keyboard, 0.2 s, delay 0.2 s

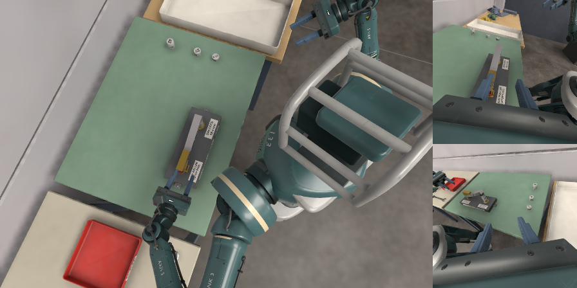R 268 734 555, -81 55 -18, -22 -1 98, 54. L -112 846 89, 30 42 86, 94 1 -33, 48. Base. Camera 1027, 0 97 23, 100 0 0

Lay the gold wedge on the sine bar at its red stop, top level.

L> d10 r12 s10
